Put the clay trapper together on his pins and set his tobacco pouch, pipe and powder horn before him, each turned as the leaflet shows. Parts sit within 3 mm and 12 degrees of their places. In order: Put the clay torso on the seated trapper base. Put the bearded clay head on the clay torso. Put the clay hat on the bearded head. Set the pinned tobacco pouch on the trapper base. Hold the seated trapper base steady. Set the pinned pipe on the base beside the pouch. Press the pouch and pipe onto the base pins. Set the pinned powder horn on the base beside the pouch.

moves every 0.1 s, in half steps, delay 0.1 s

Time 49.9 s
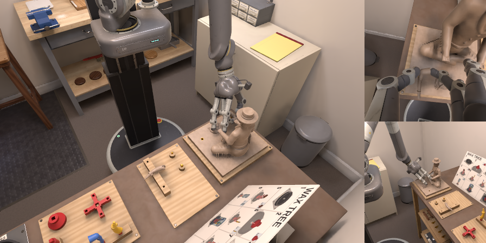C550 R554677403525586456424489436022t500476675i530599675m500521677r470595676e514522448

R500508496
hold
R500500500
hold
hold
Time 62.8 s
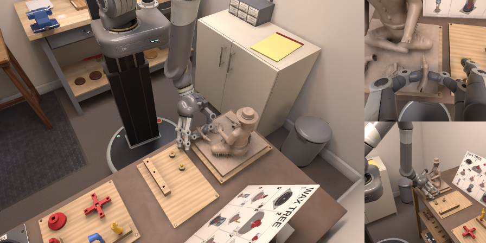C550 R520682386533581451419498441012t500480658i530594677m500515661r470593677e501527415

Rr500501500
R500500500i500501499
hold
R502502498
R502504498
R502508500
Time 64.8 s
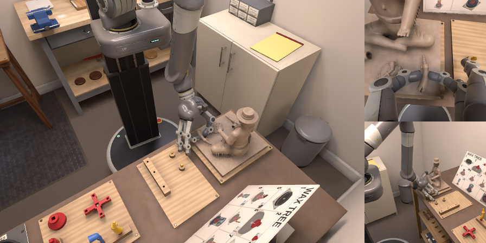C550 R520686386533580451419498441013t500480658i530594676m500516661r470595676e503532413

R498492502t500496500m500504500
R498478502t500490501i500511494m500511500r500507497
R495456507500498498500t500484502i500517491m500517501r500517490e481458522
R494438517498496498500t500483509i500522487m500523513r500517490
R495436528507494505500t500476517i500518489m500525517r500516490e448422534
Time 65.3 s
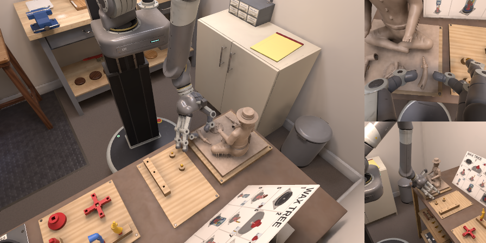C550 R519679387535580451420499441039t500468659i530607670m500530662r470605671e501528415

R496444536520494515500t500479515i500512491m500519513r500513491e422412533
R497450538528492519500i500508494m500511505r500512491e421416539
R499454538526490517500e442432549
R502460536520492515500m500502501e462450552
R501474528513494510500i500501499r500501499e477468540
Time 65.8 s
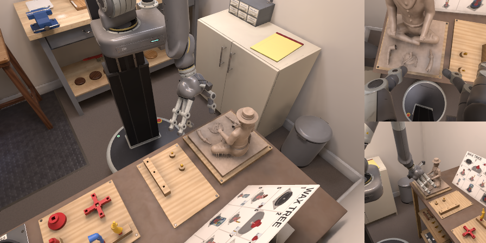C550 R518665397527591468424500435087t500443677i530624658m500554677r470624658e484506427

R500482516507496505500t500500499e487482525
R499492506e493492511
Rt500499500r500502498e498498504
hold
R500500500
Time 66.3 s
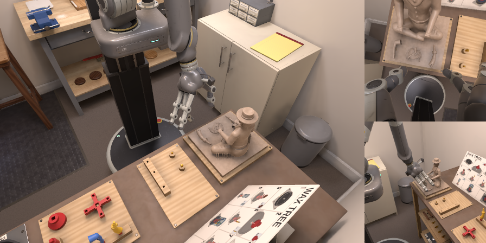C550 R518662401524593473425500433088t500443675i530624657m500555678r470623659e481502433

hold
hold
hold
hold
hold
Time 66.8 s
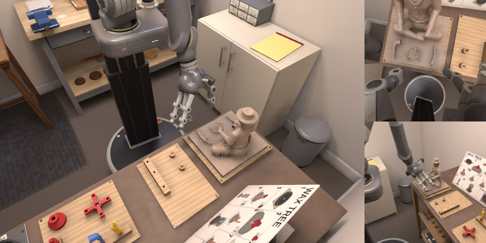C550 R518662401524593473425500433088t500443676i530624657m500555678r470623659e481502433

hold
hold
hold
hold
hold
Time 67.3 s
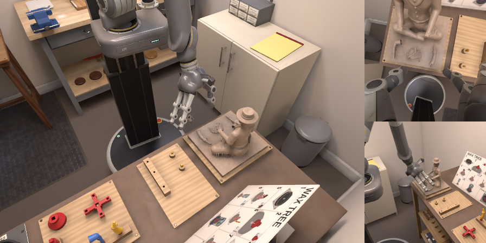C550 R518662401524593473425500433088t500443676i530624657m500555678r470623659e481502433

done
